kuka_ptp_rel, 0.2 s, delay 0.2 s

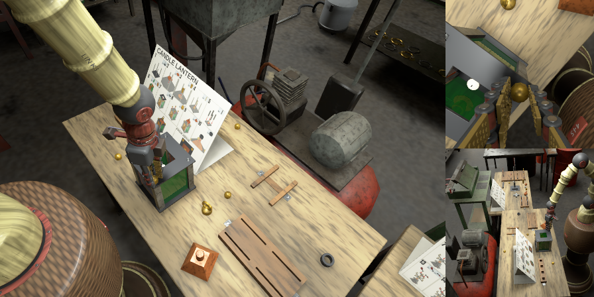R joints 10 -4 43 121 2 20 50, 364 -54 200, 0 1 -100, -88 -48 0, 23. Torso joints 351. Camera 139 -424 863, 51 34 -79, 61 -79 6

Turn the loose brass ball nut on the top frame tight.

PTP_REL {A1 -0.43, A2 0.16, A3 -0.17, A4 0.04, A5 -1.42, A6 0.05, A7 25.92}
GRIP(18.2)
